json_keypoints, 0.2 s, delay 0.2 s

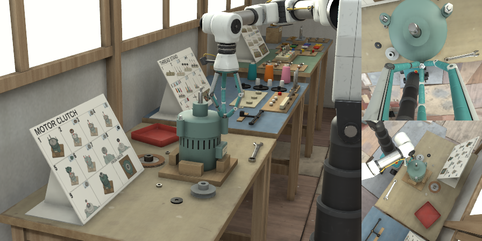R 394 -189 217, 0 0 -100, -65 -76 0, 13, tips 0 -12 199, 11 7 199, -11 6 199. Base. Camera 59 1417 696, 28 -91 -29, -96 -29 1
{"arm": {"points": [393.9, -189.8, 337.5, 404.4, -176.9, 217.5, 383.0, -201.6, 217.4], "thumb": [0.0, -12.3, 198.9], "index": [11.5, 6.7, 199.1], "middle": [-11.0, 6.1, 199.1]}, "base": [0.0, 0.0, 0.000]}

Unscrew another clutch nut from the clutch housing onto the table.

{"arm": {"points": [394.6, -190.0, 337.4, 392.2, -179.6, 217.5, 396.8, -199.2, 217.4], "thumb": [0.0, -2.2, 195.5], "index": [-0.9, -1.2, 194.4], "middle": [2.9, -0.7, 193.6]}, "base": [0.0, -0.1, 0.000]}
